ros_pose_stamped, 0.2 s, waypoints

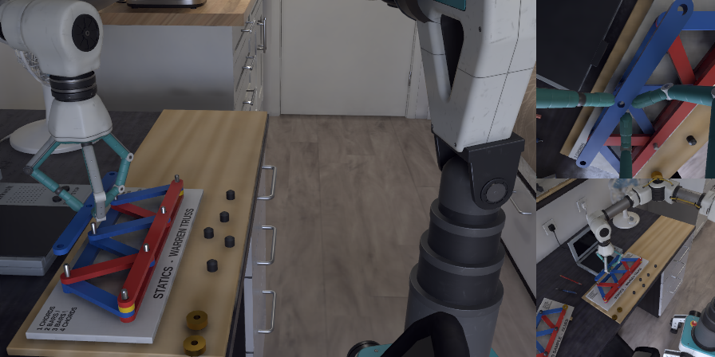R 612 -13 64, 0 0 -100, -97 24 0, 20, tips 0 -21 167, 12 8 167, -12 8 166. Base. Camera 495 778 513, -16 -88 -44, -98 19 0
pose: {position: {x: 0.6124, y: -0.0133, z: 0.0644}, orientation: {x: 0.615, y: -0.789, z: -0.001, w: 0.000}}
gripper: {position: 0.0202}
thumb: {thumb_x: 0.0000, thumb_y: -0.0208, thumb_z: 0.1669}
index: {index_x: 0.0125, index_y: 0.0077, index_z: 0.1668}
middle: {middle_x: -0.0119, middle_y: 0.0075, middle_z: 0.1665}
base: {forward: 0.0000, left: 0.0000, turn_left: 0.000}

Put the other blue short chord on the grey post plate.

pose: {position: {x: 0.6120, y: -0.0118, z: 0.0592}, orientation: {x: 0.618, y: -0.786, z: 0.001, w: -0.003}}
gripper: {position: 0.0053}
thumb: {thumb_x: 0.0000, thumb_y: -0.0151, thumb_z: 0.1644}
index: {index_x: 0.0121, index_y: 0.0030, index_z: 0.1651}
middle: {middle_x: -0.0115, middle_y: 0.0030, middle_z: 0.1648}
base: {forward: 0.0000, left: 0.0001, turn_left: 0.000}
